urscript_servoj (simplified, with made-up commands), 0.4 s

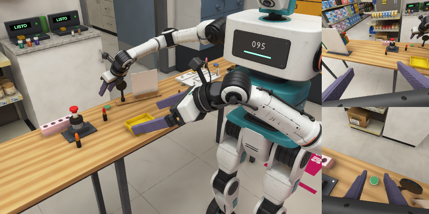R joints -14 73 8 100 -145 85 88, 379 -675 913, 12 -60 -79, -98 -20 0, 49. L joints 64 23 -46 93 78 -63 165, 574 -57 1130, 33 -80 -50, -93 -38 0, 128. Torso joints 404. Base. Camera 953 446 1531, -55 -66 -51, -75 66 -4
right: servoj([-0.2425, 1.2806, 0.1436, 1.7455, -2.5283, 1.4838, 1.5442])
right: rq_move(157)
left: servoj([1.1124, 0.3955, -0.8016, 1.6174, 1.3611, -1.0994, 2.8868])
left: rq_move(0)
set_torso([0.404])
set_base([0.000, 0.000, 0.0000])

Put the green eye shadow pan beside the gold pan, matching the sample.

right: servoj([0.1795, 1.1397, -0.2073, 1.5333, -2.6256, 1.6335, 1.7049])
left: servoj([1.1107, 0.3958, -0.8012, 1.6168, 1.3626, -1.0984, 2.8842])
